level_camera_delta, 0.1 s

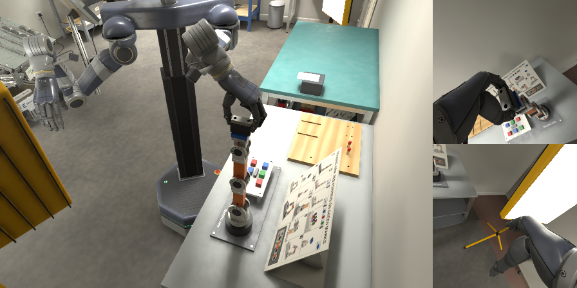R -555 573 797, 0 100 0, 22 0 -98, 96, tips 15 -12 123, 21 106 124, 4 106 125, -13 107 122, -28 104 102. L 52 468 597, 0 100 -1, -92 0 40, 50, tips 16 -14 124, 24 -79 126, 7 -79 125, -10 -43 56, -22 -42 51. Base. Camera 972, -2 67 74, 100 3 0

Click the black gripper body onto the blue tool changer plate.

R500500499500500500500 L500500499501500500486t500488499i499507499m499507499r500500500l500500500 B500500500
